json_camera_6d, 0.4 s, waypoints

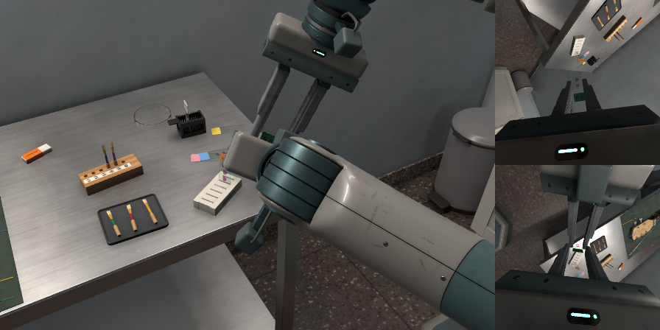R 35 -40 732, -38 75 54, -92 -36 -15, 38. L 20 -10 741, -12 -10 99, -92 -36 -15, 25. Camera 678, -2 -77 -64
{"right": {"position": [0.035, -0.040, 0.732], "rotation": [-0.086, 0.557, -0.826, -0.922, -0.358, -0.145], "gripper": 0.038}, "left": {"position": [0.020, -0.010, 0.741], "rotation": [-0.374, 0.926, 0.046, -0.919, -0.364, -0.151], "gripper": 0.025}}

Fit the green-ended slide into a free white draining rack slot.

{"right": {"position": [0.035, -0.040, 0.732], "rotation": [-0.085, 0.557, -0.826, -0.922, -0.357, -0.146], "gripper": 0.032}, "left": {"position": [0.020, -0.010, 0.741], "rotation": [-0.374, 0.926, 0.047, -0.919, -0.364, -0.152], "gripper": 0.023}}
